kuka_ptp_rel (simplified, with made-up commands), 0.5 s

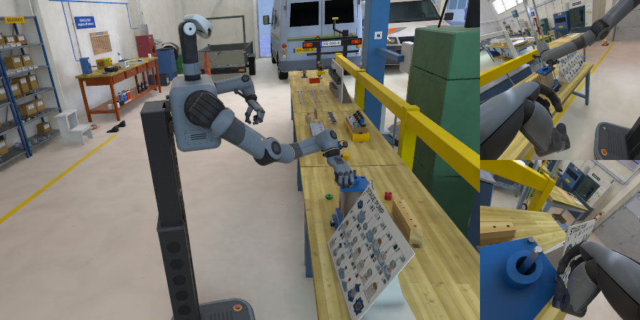R joints 46 -2 -39 46 -6 -103 119, 630 -108 224, 1 -7 -100, 16 -99 7, 5, tips 16 30 107, 25 60 108, 6 44 72, -13 40 63. L joints -33 68 33 119 118 -84 -33, 331 380 393, -33 -28 -90, -64 77 0, 10, tips 18 -28 108, 26 -65 109, 6 -44 74, -13 -40 67. Torso joints 914. Base. Camera 46 -1383 933, 11 92 -38, 99 -14 -7

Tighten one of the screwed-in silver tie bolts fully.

R: PTP_REL {A1 -0.25, A2 1.46, A3 1.91, A4 7.45, A5 -1.35, A6 -6.06, A7 -3.01}
R: GRIP(10.2)
R: SET_thumb({thumb_x 1.5, thumb_y 0.2, thumb_z -0.1})
R: SET_index({index_x 0.4, index_y 2.6, index_z 1.0})
R: SET_middle({middle_x 0.0, middle_y 0.0, middle_z 1.9})
R: SET_ring({ring_x 0.1, ring_y -0.1, ring_z 3.3})
